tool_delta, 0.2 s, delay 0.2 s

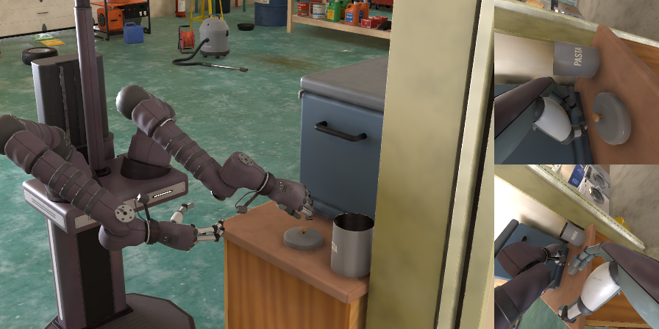R -109 781 1554, 53 0 85, 81 28 -51, 81, tips 15 -6 140, 23 90 141, 6 90 141, -9 32 70, -23 32 63. L 157 832 1645, 42 74 53, -84 9 54, 3, tips 15 -28 140, 15 -57 140, 7 -35 80, -9 -32 70, -22 -32 63. Camera 912, 0 38 93, 100 0 0

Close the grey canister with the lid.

R500500500500500500501t500500500i500500500m500500500r500500500l500500500 L502500505500500500510t500510500i500490500m500500500r500500500l500500500
